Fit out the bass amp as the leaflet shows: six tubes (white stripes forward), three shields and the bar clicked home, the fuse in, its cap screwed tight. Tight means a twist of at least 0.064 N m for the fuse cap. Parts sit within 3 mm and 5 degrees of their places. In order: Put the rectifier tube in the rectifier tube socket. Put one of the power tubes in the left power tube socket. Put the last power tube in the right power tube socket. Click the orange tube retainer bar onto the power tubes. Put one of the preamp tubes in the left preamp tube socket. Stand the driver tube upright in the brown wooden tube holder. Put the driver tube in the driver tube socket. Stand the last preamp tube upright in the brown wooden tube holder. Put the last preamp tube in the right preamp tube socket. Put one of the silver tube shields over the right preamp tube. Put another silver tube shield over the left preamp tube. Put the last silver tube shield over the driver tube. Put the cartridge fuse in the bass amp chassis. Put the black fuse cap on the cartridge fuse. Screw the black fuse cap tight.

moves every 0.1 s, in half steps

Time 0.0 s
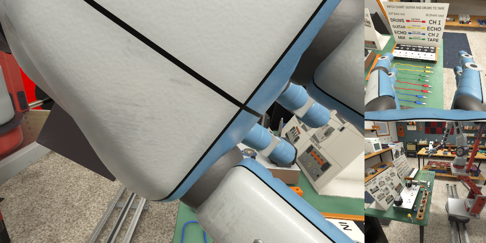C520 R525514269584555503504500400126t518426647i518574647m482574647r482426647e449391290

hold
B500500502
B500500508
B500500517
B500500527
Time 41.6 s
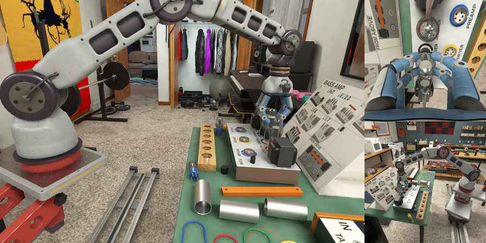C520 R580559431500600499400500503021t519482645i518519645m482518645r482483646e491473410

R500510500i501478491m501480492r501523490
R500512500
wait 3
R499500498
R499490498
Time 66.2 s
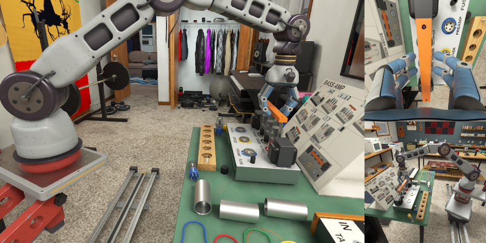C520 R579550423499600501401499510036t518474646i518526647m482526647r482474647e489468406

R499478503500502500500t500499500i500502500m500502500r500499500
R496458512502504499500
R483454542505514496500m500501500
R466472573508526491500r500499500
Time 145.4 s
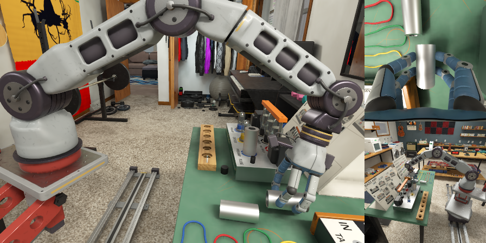C520 R564584355473595488520517597034t519476646i518526646m482526646r482476645e497482375

hold
hold
R494482513497502492500
R487460530494502483500
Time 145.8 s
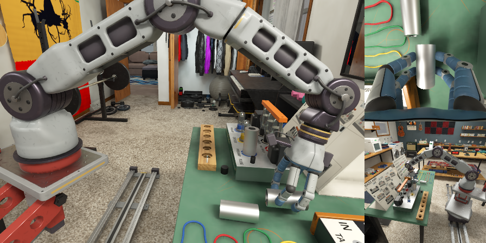C520 R563582356476596488521518596034t519476646i518526646m482526646r482476645e497481376

R479436550492502471500
R477428561490502465500
R476420572490504463500
R480422577490504463500
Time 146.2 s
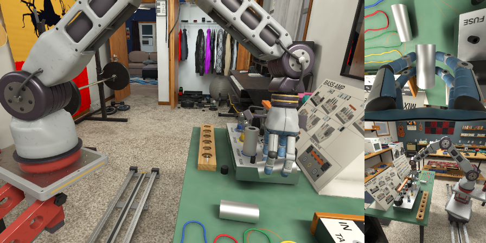C520 R559568369498598481527519594034t519476646i518526646m482526646r482476645e482459384

R484426584491502461500
R488428589491502461500
R493434591490504463500
R496438592490504463500
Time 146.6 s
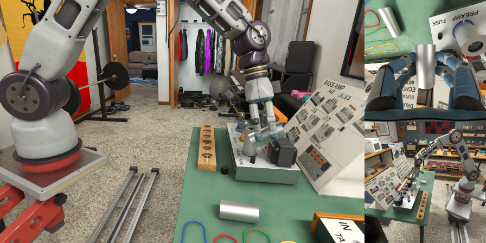C520 R558553386524594474534517592034t519476646i518526646m482526646r482476645e466444395

R500444597489504462500
R500448599489504462500
R504458604489504462500
R505464606489504462500
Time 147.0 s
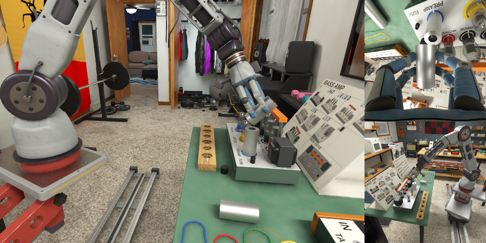C520 R559543407547582466541514590034t519476646i518526646m482526646r482476645e456439404

R506472610491504461500
R505480608491504461500
R506490610488502460500
R506498610488502460500
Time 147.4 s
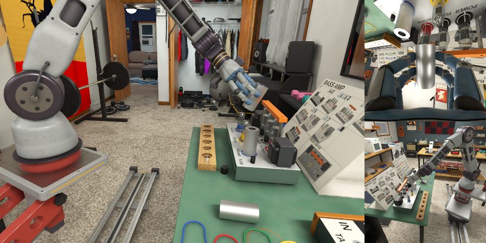C520 R560539429566563459546510588034t519476646i518526646m482526646r482476645e454440416

R504510611488504460500
R504522609490504459500
R500536604489504462500
R498542592490502465500
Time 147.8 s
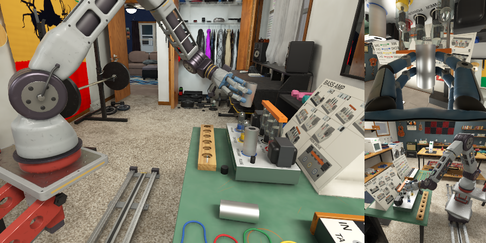C520 R561543450578541453551503586034t519476646i518526646m482526646r482476645e459450434

R496542567493502475500
R497536539494502483500
R499520515497500492500
R499510504
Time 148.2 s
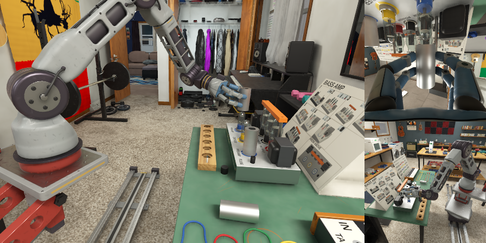C520 R560549457581531451551500586034t519476646i518526646m482526646r482476645e463460445

hold
R500502500500500500500
hold
hold
R498516501
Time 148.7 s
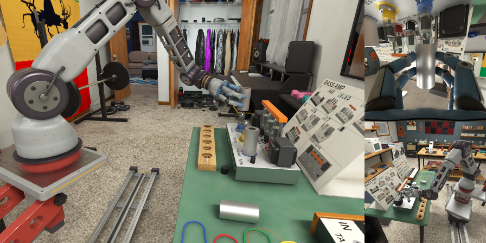C520 R560549457581531451551500586034t519476646i518526646m482526646r482476645e462460445

R497536503
R497552503
R498556501
R500558500
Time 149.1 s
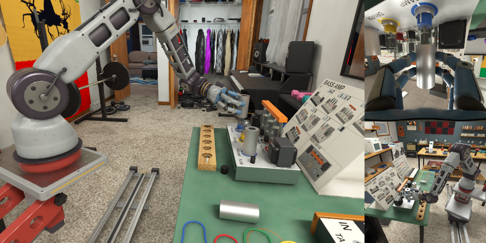C520 R560558458582531451551500586034t519476646i518526646m482526646r482476645e465465448

R500558500
R500550500
R500540500
R500528500
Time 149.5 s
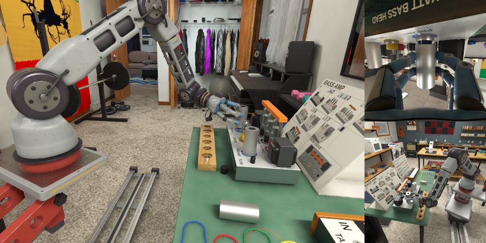C520 R560568458581531451551500586034t519476646i518526646m482526646r482476645e469472451

R500520500
R500510500
hold
R500500500
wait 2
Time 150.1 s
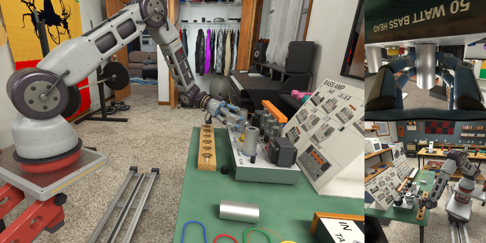C520 R560571458581531451551500586034t519476646i518526646m482525646r482476645e470474452

R500504500
R500506500
R502510499
R502514499
